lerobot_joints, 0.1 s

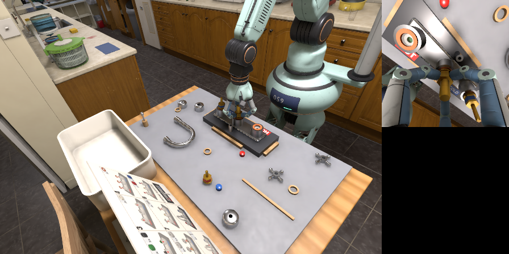R joints 1 22 123 1 31 70, 402 -9 952, 0 1 -100, 31 -95 0, 20, tips 0 -18 131, 14 9 132, -16 9 132. Torso joints 314. Base. Camera 895 406 1472, -41 -63 -66, -77 62 -12
{"j1.pos": 1.4, "j2.pos": 21.6, "j3.pos": 122.7, "j4.pos": 0.9, "j5.pos": 30.6, "j6.pos": 70.0, "grip.pos": 14, "thumb_x.pos": 0.0, "thumb_y.pos": -18.2, "thumb_z.pos": 131.3, "index_x.pos": 14.4, "index_y.pos": 8.9, "index_z.pos": 132.1, "middle_x.pos": -16.2, "middle_y.pos": 8.8, "middle_z.pos": 131.9, "t1.pos": 313.9, "forward.pos": 0.0, "left.pos": 0.0, "turn_left.pos": 0.0}

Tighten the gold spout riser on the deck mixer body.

{"j1.pos": 1.3, "j2.pos": 21.4, "j3.pos": 123.0, "j4.pos": 0.5, "j5.pos": 30.5, "j6.pos": 98.9, "grip.pos": 4, "thumb_x.pos": 0.0, "thumb_y.pos": -5.9, "thumb_z.pos": 122.8, "index_x.pos": -3.9, "index_y.pos": -2.3, "index_z.pos": 116.7, "middle_x.pos": 3.8, "middle_y.pos": -0.2, "middle_z.pos": 115.9, "t1.pos": 313.9, "forward.pos": -0.1, "left.pos": 0.0, "turn_left.pos": 0.0}
